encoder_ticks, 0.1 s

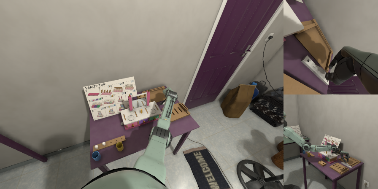R joints 45 43 53 9 -44 -50, 675 -569 65, 5 -50 -86, 98 -12 13, 7, tips 19 38 148, 21 75 150, 7 52 90, -14 48 80. Torso joints 580. Base. Head -23 43. Camera 106 -33 805, 67 -29 -69, -40 -92 0
2558,2534,2647,2156,1552,1480,7,19,38,148,21,75,150,7,52,90,-14,48,80,580,0,0,2048,1781,2543

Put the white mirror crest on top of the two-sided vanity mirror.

2558,2533,2641,2156,1559,1479,7,19,38,148,21,75,150,7,52,90,-14,48,80,580,0,0,2048,1781,2544
